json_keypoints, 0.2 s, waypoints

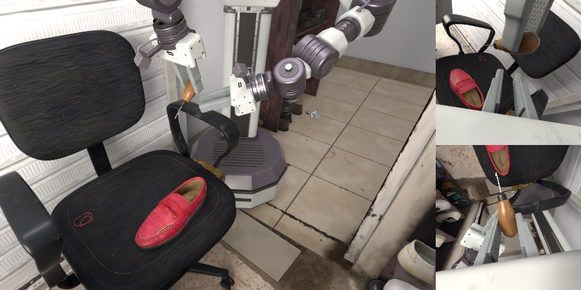R 587 -150 851, -26 21 -94, -60 -80 -1, 29. L 574 -138 803, -1 -94 -35, -97 -8 24, 21. Camera 1163 -65 1119, -80 -3 -60, -5 100 2
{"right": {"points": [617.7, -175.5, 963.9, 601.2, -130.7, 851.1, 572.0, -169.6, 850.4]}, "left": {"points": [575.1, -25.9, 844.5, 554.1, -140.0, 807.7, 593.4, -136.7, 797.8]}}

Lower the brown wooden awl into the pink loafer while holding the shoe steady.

{"right": {"points": [614.0, -166.2, 962.6, 593.6, -127.2, 849.2, 570.6, -160.2, 849.1]}, "left": {"points": [575.1, -26.3, 844.8, 554.1, -140.3, 807.7, 593.5, -137.0, 797.8]}}
